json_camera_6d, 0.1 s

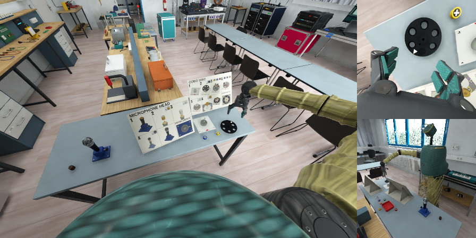R 440 -46 920, 0 64 77, -94 -27 23, 90. Base. Head -10 50. Camera 1657, 0 -64 -77
{"arm": {"position": [0.440, -0.046, 0.920], "rotation": [-0.353, 0.720, -0.598, -0.936, -0.271, 0.225], "gripper": 0.090}, "base": [0.000, 0.000, 0.000], "head": [-0.176, 0.873]}

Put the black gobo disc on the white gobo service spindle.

{"arm": {"position": [0.432, -0.035, 0.912], "rotation": [-0.441, 0.690, -0.574, -0.898, -0.339, 0.281], "gripper": 0.090}, "base": [0.000, 0.000, 0.000], "head": [-0.175, 0.872]}
